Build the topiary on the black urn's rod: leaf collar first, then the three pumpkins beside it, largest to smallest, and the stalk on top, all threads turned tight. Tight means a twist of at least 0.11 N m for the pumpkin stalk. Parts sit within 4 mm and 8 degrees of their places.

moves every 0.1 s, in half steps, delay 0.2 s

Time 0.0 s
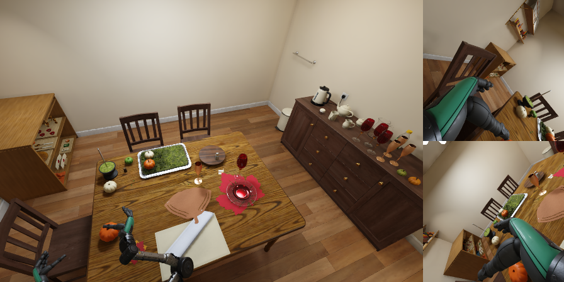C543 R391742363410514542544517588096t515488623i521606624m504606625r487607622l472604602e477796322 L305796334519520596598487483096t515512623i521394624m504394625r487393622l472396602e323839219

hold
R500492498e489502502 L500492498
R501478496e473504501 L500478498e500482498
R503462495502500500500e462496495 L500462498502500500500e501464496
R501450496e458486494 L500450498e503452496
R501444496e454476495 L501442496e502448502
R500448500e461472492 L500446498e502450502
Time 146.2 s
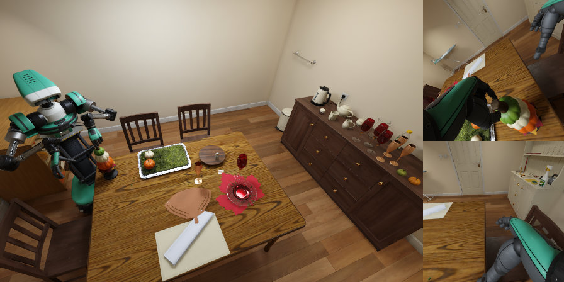C543 R270770459557582497495500400096t515477617i521617618m504617619r487618615l472615595e169763462 L296763511500600500447500585015t516476624i516437625m507456569r490459562l479459556e288758605

Lt499488498i502512497
Lt498490498
Lt497490498i502511497
Lt497489497i503511496
Lt496488497i504512496
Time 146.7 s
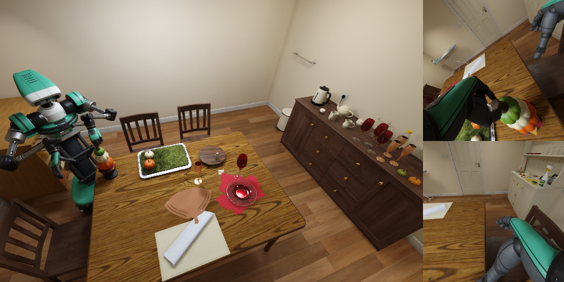C543 R270770459557582497495500400096t515477617i521617618m504617619r487618615l472615595e169763462 L296763511500600500447500585009t515473624i516441625m507456569r490459562l479459556e288758605

Lt496487498i504512496
Lt497486498i504513496
Li502513496
Lt500487498i500514496
Lt497498500i502504500
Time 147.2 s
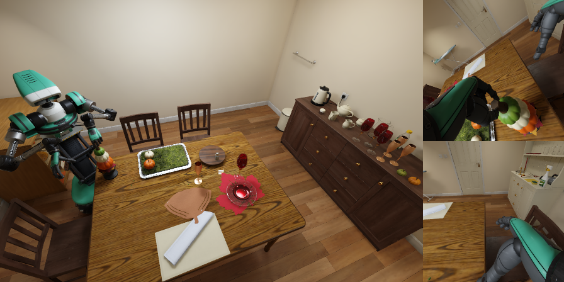C543 R270770459557582497495500400096t515477617i521617618m504617619r487618615l472615595e169763462 L296763511500600500447500585004t507469624i525443626m507456569r490459562l479459556e288758605

Lt495500500i503502499
Lt495502500i503499499
Lt498504500i501498499
Lt504507500i495495500
Lt511508500i489493500
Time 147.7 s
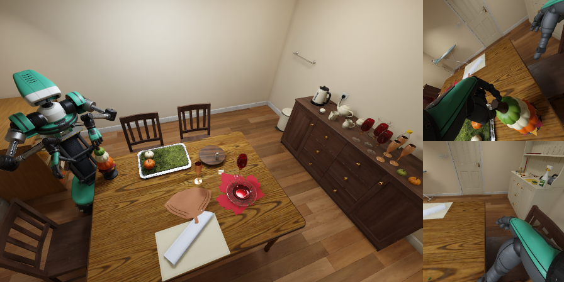C543 R270770459557582497495500400096t515477617i521617618m504617619r487618615l472615595e169763462 L296763511500600500447500585006t501470624i530443625m507456569r490459562l479459556e288758605

Lt514506500i486494500
L500500500t511502500i490499500
Lt507495499i496505499
Lt502489498i500511498
Lt501487498i502513497
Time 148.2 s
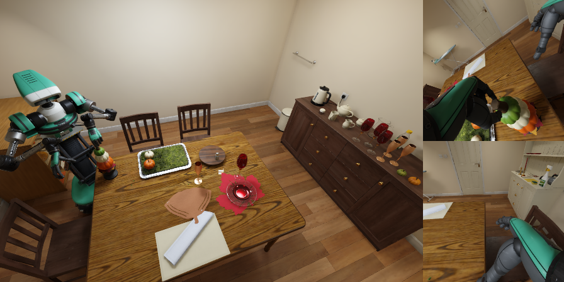C543 R270770459557582497495500400096t515477617i521617618m504617619r487618615l472615595e169763462 L296763511500600500447500585013t516475624i516438625m507456569r490459562l479459556e288758605

Lt498489498
Li502511497
Lt497489497i503511496
Lt497489497i504511496
Lt496488497i504512496
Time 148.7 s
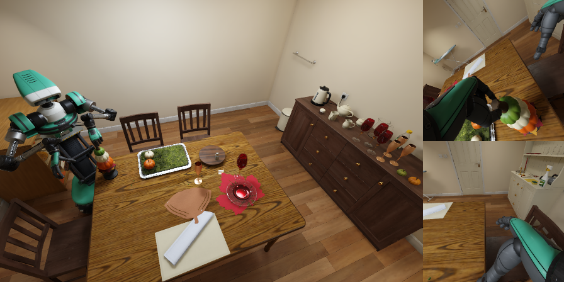C543 R270770459557582497495500400096t515477617i521617618m504617619r487618615l472615595e169763462 L296763511500600500447500585009t515473624i517441625m507456569r490459562l479459556e288758605

Lt497487498i503512496
Lt498486498i502513496
Li501513496
Lt501487498i499513496
Lt496499500i503503500
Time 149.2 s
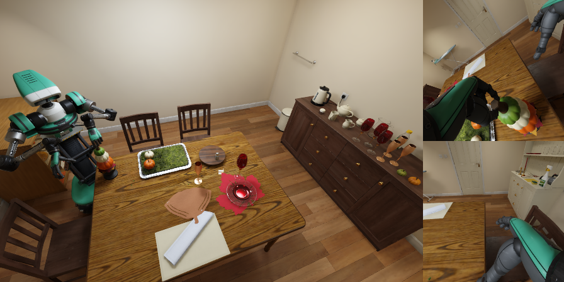C543 R270770459557582497495500400096t515477617i521617618m504617619r487618615l472615595e169763462 L296763511500600500447500585004t506468624i526444626m507456569r490459562l479459556e288758605

Lt494502500i503500500
Lt496503500i503499499
Lt501506500i498496499
Lt509508500i492493500
Lt514507500i487493500
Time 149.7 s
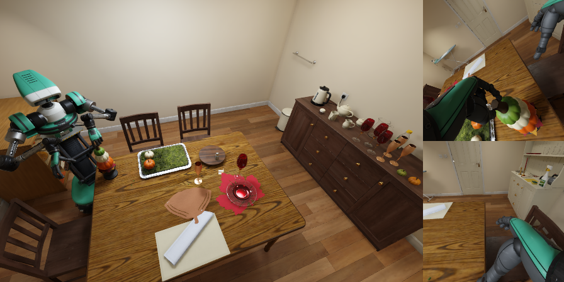C543 R270770459557582497495500400096t515477617i521617618m504617619r487618615l472615595e169763462 L296763511500600500447500585005t501470624i530444625m507456569r490459562l479459556e288758605

Lt513504500i488497500
Lt508498499i493503499
Lt503492498i498509498
Lt501488498i501512498
Lt498489498i501511497
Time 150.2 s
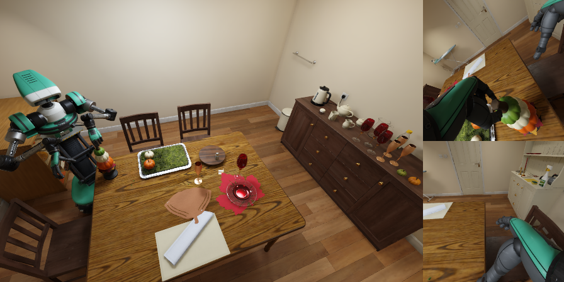C543 R270770459557582497495500400096t515477617i521617618m504617619r487618615l472615595e169763462 L296763511500600500447500585010t517473623i516441625m507456569r490459562l479459556e288758605

Li502511497
Lt497489498
Lt497489498i504511497
Lt496488498i504511497
Lt497487497i505512496
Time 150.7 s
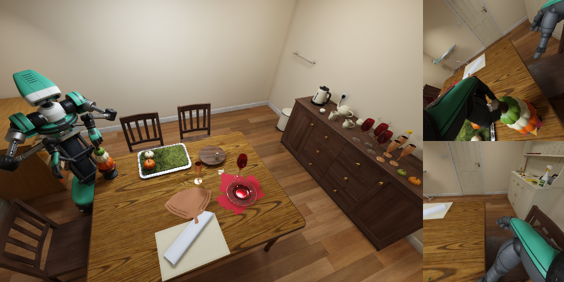C543 R270770459557582497495500400096t515477617i521617618m504617619r487618615l472615595e169763462 L296763511500600500447500585009t514472624i517441625m507456569r490459562l479459556e288758605

Lt497487498i503513496
Lt499486498i502514496
Lt500487498
Lt496498500i502504499
Lt495501500i503501499
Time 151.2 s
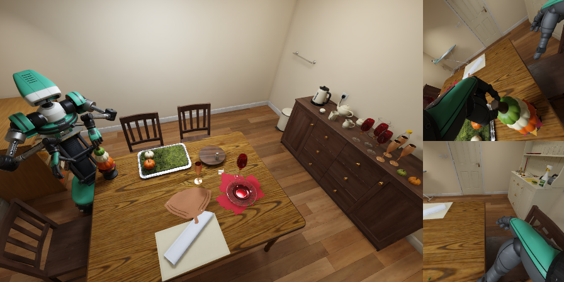C543 R270770459557582497495500400096t515477617i521617618m504617619r487618615l472615595e169763462 L296763511500600500447500585002t506467624i527445626m507456569r490459562l479459556e288758605

Lt495503500i503499499
Lt499505500i500497499
Lt506508500i494494500
Lt512508500i488493500
Lt515506500i487495500
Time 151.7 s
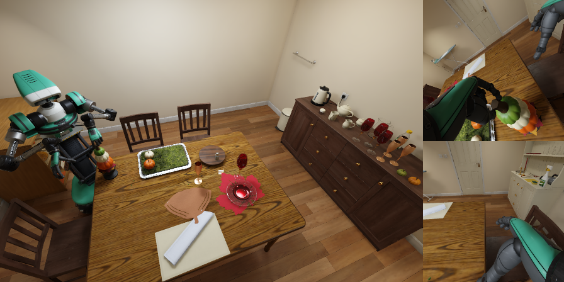C543 R270770459557582497495500400096t515477617i521617618m504617619r487618615l472615595e169763462 L296763511500600500447500585007t502471624i529442625m507456569r490459562l479459556e288758605

Lt510501500i491500500
Lt505494499i496506499
Lt502488498i501512498
Lt501487498i502513497
Lt498490498
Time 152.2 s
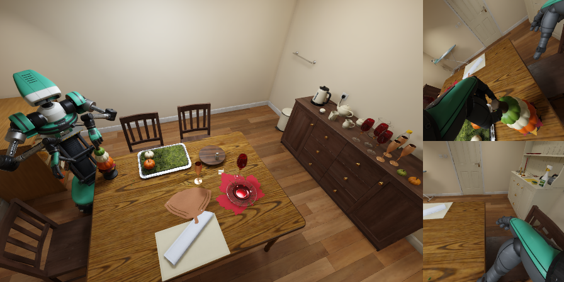C543 R270770459557582497495500400096t515477617i521617618m504617619r487618615l472615595e169763462 L296763511500600500447500585010t516473623i516441625m507456569r490459562l479459556e288758605

Lt497490498
L498500500t497489497i503511496
Lt496488497i504511496
Lt496487497i504512496
Lt497487498i504513496
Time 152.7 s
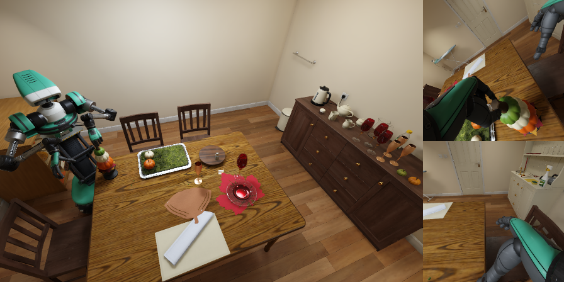C543 R270770459557582497495500400096t515477617i521617618m504617619r487618615l472615595e169763462 L296763511500600500447500585009t513472624i519442625m507456569r490459562l479459556e288758605

Lt498486498
Li501514496
hold
Lt495499500i503503500
Lt493502500i503500500
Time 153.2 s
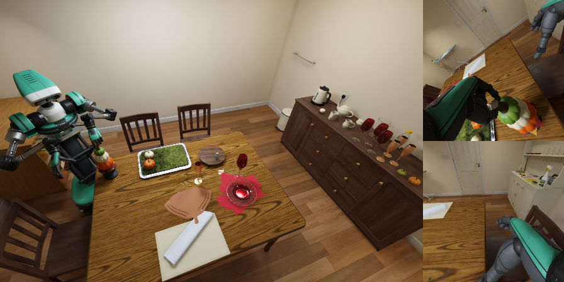C543 R270770459557582497495500400096t515477617i521617618m504617619r487618615l472615595e169763462 L296763511500600500447500585003t506468624i528445626m507456569r490459562l479459556e288758605

Lt495503500i502498499
Lt502506500i497495499
Lt510508500i490493500
Lt514507500i486494500
Lt513503500i489498500
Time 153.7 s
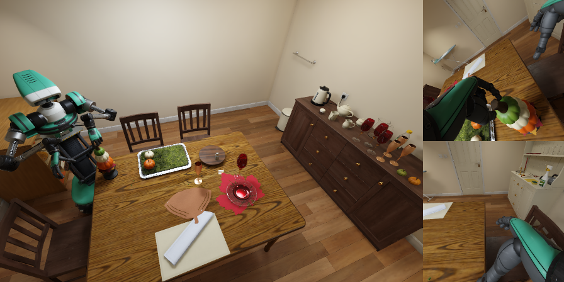C543 R270770459557582497495500400096t515477617i521617618m504617619r487618615l472615595e169763462 L296763511500600500447500585010t505473624i527440625m507456569r490459562l479459556e288758605

Lt507497499i494504499
Lt503490498i499510498
Lt501487497i502513497
Lt498489498
hold
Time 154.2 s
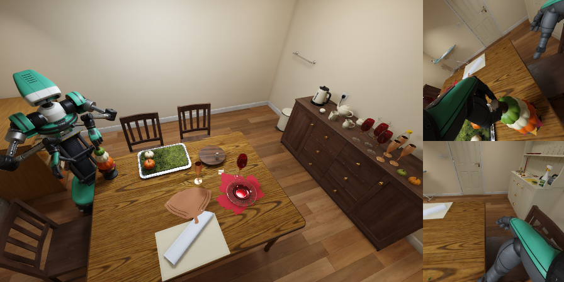C543 R270770459557582497495500400096t515477617i521617618m504617619r487618615l472615595e169763462 L296763511500600500447500585009t517473623i516441625m507456569r490459562l479459556e288758605

Lt497489498i503511496
Lt496489498
Lt496488498i504512496
Lt495487497i504513496
Lt496486497
Lt496486498i501514496
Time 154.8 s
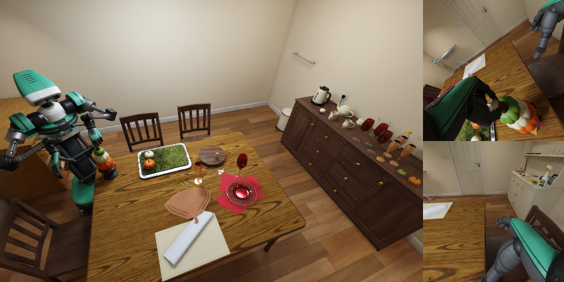C543 R270770459557582497495500400096t515477617i521617618m504617619r487618615l472615595e169763462 L296763511500600500447500585008t513472624i520441625m507456569r490459562l479459556e288758605

Li499514496
Lt500491499i500511497
Lt498498499i501505498
Lt494505500i504499499
Lt494506500i503497500
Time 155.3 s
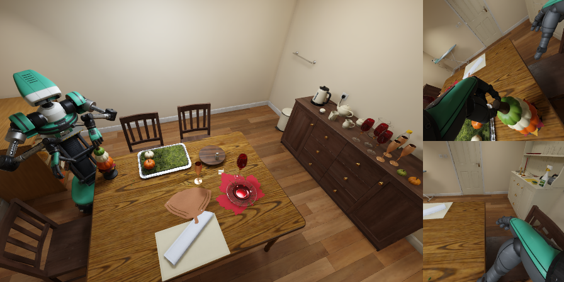C543 R270770459557582497495500400096t515477617i521617618m504617619r487618615l472615595e169763462 L297763511500600500447500584000t506464623i527446625m507456569r490459562l479459556e288758605

Lt500508501i499496500
Lt507509500i492494500
Lt513508500i488493500
Lt501500500i500499500
Lt500498501i501499501m500500502
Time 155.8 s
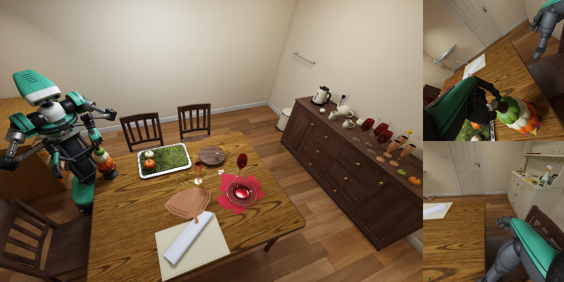C543 R270770459557582497495500400096t515477617i521617618m504617619r487618615l472615595e169763462 L296763511500600500447500585010t506473624i526440625m507456569r490459562l479459556e288758605

Lt504498500i494496500m500501505r500501503l500501503
Lt508500500i491494500r500502503l500502503
Lm500500504r500501503
L500500500500502500500i497497500r500500502
L498500502500512500500t500501500l500500501
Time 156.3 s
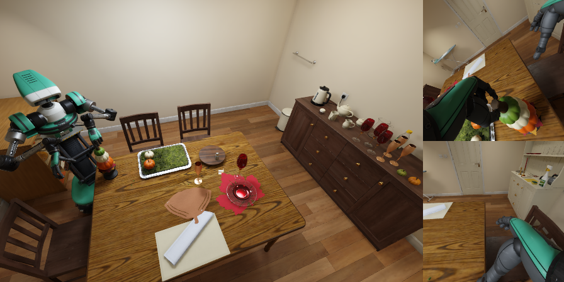C543 R270770459557582497495500400096t515477617i521617618m504617619r487618615l472615595e169763462 L296763511500600500447500585014t514474624i517434626m507457573r490460565l479460558e288758605

L496500501500522500500t500501500
L496500501500528500500
L496498501498526500500
L498498502498516500500
hold
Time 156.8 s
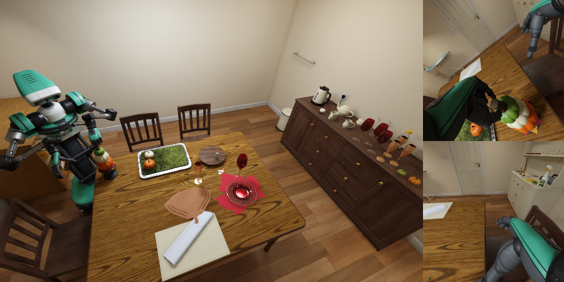C543 R270770459557582497495500400096t515477617i521617618m504617619r487618615l472615595e169763462 L295764511500600500463500593016t515475624i516432626m507456574r490460566l478461559e288759606

hold
Lt500497500i499504500
Lt500496500i500505500
Lt500496500i500506500
Lt500496500i501506500
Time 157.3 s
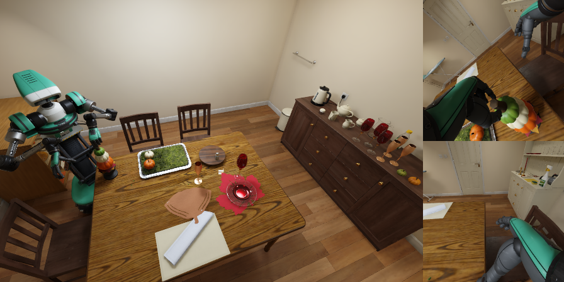C543 R270770459557582497495500400096t515477617i521617618m504617619r487618615l472615595e169763462 L295763511500600499465501594013t515473624i515435626m507456574r490460566l478461559e288759607

Lt500496500i500506500
Lt501500500i500503499
Lt501489497i502513495m500500498r500500498l501500499
Lt502479492i504523490m500500497r500500497l501500497
Lt503473489i506528487
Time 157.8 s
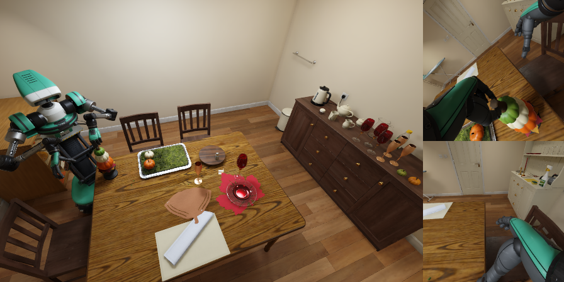C543 R270770459557582497495500400096t515477617i521617618m504617619r487618615l472615595e169763462 L295763511500600499465501594009t515471624i515438626m507456574r490460566l479461559e288759607

Li505527488m500500497r500500497
Lm500500497r500500497l500500498
Lm500500497l500500498
Lm500500497r500500497l501499498
Lm500500497r500500497l501499498
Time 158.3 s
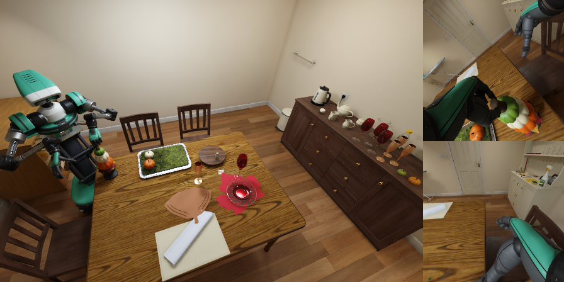C543 R270770459557582497495500400096t515477617i521617618m504617619r487618615l472615595e169763462 L295764511500600499465501594007t515469624i516439625m507456569r490460561l479461555e288759607

hold
Lm500500497r500499497l500500498
hold
L498496502m500500497l499499498
hold
Lm500499498r499499499
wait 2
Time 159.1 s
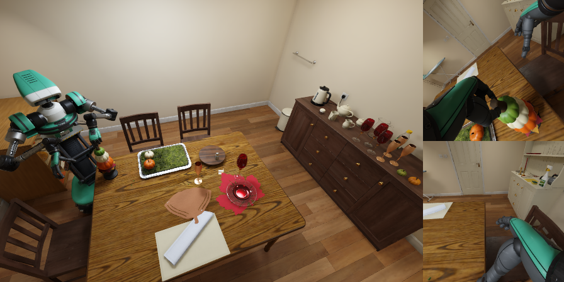C543 R270770459557582497495500400096t515477617i521617618m504617619r487618615l472615595e169763462 L295764511500600499465501594007t515469624i516439625m507455563r490459556l478459551e288759607

L496496501502514500500r500498499
L496496501502530500500
L496496501500536500500
L496496501500538500500
L496496501500538500500
L496496501500538500500
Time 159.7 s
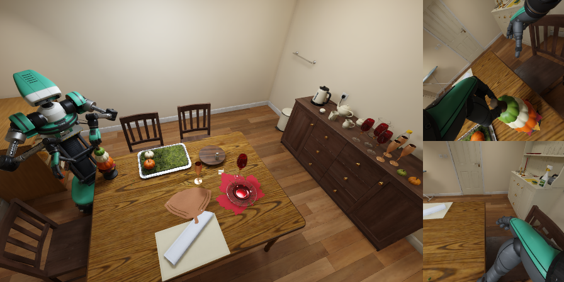C543 R270770459557582497495500400096t515477617i521617618m504617619r487618615l472615595e169763462 L295764511501600500484500599007t518469623i516439625m507455563r490457556l478459551e288759607

L494496501500538502500t498475490i505528487
L494496501500538502500
L494496501500538500500
L493496503500536500500
L493498503500528500500
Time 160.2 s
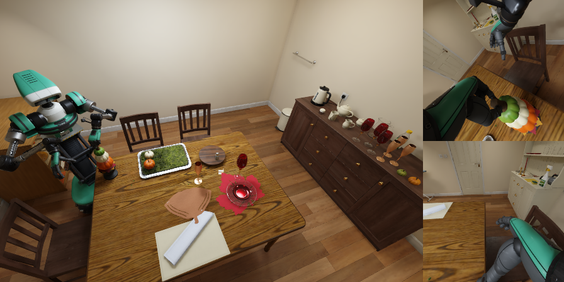C543 R270770459557582497495500400096t515477617i521617618m504617619r487618615l472615595e169763462 L295763511500600500520500598007t519469623i515439625m507455563r490457556l478459551e288758604

L495498503500520500500t495475490
L497498504500516500500
L501496504500514500500
L501498504502512500500
L501498504502512500500
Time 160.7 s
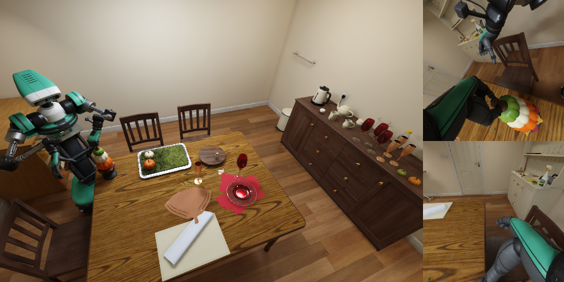C543 R270770459557582497495500400096t515477617i521617618m504617619r487618615l472615595e169763462 L294763511500600499536501593007t520468623i515439625m507455563r490457556l478459551e287758602

Lt493476491i505529487
L501496504500504500500
hold
hold
L500500502500500500500
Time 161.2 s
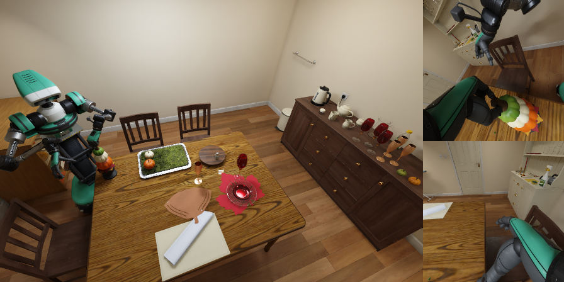C543 R270770459557582497495500400096t515477617i521617618m504617619r487618615l472615595e169763462 L294763511500600500541500591006t520468624i516438626m507455563r490457556l478459551e287757601

hold
Lt492476490
hold
L500500502500500500500
hold
hold
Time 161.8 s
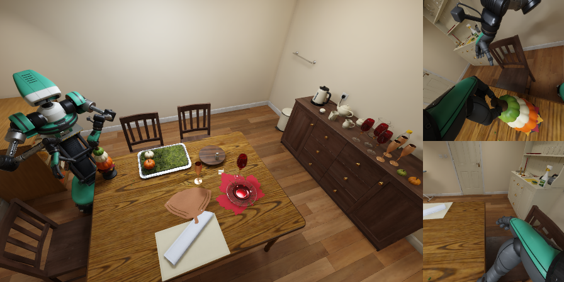C543 R270770459557582497495500400096t515477617i521617618m504617619r487618615l472615595e169763462 L294763511500600499541501591006t519468624i516438626m507455563r490457556l478459551e287757601

Lt491476490
Lt494478491i504528487
Lt495489496i502514495
Lt501500500i499500500
Lt500501500i500499500
Lt500502500i500499500
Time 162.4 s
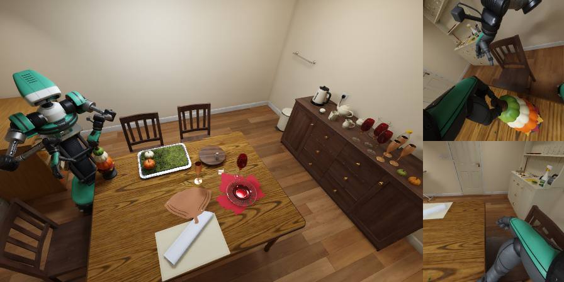C543 R270770459557582497495500400096t515477617i521617618m504617619r487618615l472615595e169763462 L294763511500600499540501591007t519468624i516438626m507455563r490457556l478459551e287757601

Lt500502500i501499500
Lt500503500i500498500
Lt498509500i500491499m500501505r500501502l501502502
L500498500t497510500i499488499m500501506r500502506l501502505
Li499492499r500502504l500501504
Lt497504500m499500506r500501507l500501503
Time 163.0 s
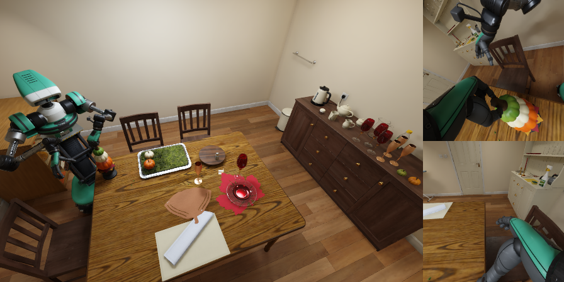C543 R270770459557582497495500400096t515477617i521617618m504617619r487618615l472615595e169763462 L294764511500600499541501591017t519475624i516431625m507456565r490457557l478460552e287757601

Li500501500m499500505r500501505l500500502
Lm499501505r500501505
Lr500500502l501500502
Lr500500501
Ll500500502
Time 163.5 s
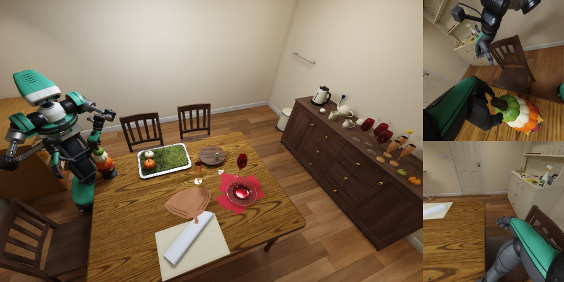C543 R270770459557582497495500400096t515477617i521617618m504617619r487618615l472615595e169763462 L294763511500600499541501591025t515481624i515426625m506457574r490460566l479461558e287757601

Ll500500502
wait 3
L500500500502502500500
hold
L500500500
hold
hold
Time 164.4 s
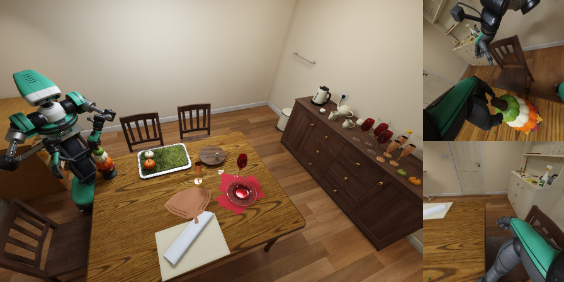C543 R270770459557582497495500400096t515477617i521617618m504617619r487618615l472615595e169763462 L294764511500600500542500591025t515481624i515426625m506457574r490460566l479461559e287757601

L502478502t500504500i500496500
L501460504498498500500t500510500i500490500
L500458510497488504500
L499472516496476507500
L498484522496468507500
L497494526496466509500
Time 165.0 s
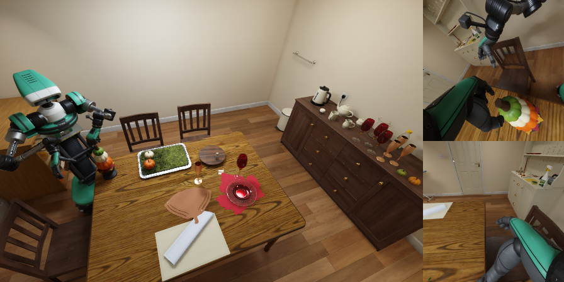C543 R270770459557582497495500400096t515477617i521617618m504617619r487618615l472615595e169763462 L294757512498600499536502593038t515490624i515417625m506457574r490460566l479461559e288755602

L497498526496464509500
L499498524496464509500
L497498524496464509500
L497498524496464511500
L497500526496464509500
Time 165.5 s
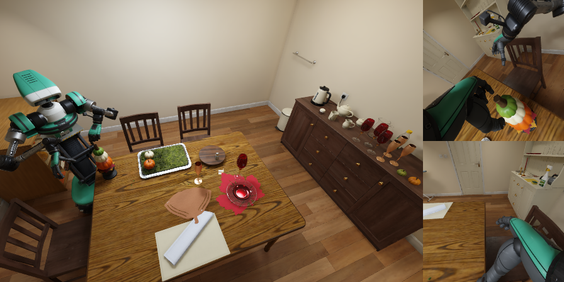C543 R270770459557582497495500400096t515477617i521617618m504617619r487618615l472615595e169763462 L294756519492599493505507600040t515491624i515416625m506457574r490460566l479461559e289760612

L497498526494466509500
L497498526494466509500
L497498524496464509500
L495500524496464509500
L495500525496464509500
